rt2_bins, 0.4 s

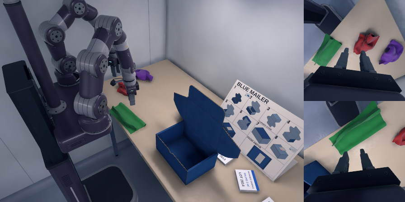R 319 1 137, 0 0 -100, 29 96 0, 36. L 343 240 184, -1 0 -100, 80 60 0, 36. Base. Camera -64 -870 951, 38 65 -66, 85 -53 -3

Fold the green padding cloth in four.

0 123 115 123 128 129 77 157 114 111 114 128 127 102 157 128 128 128
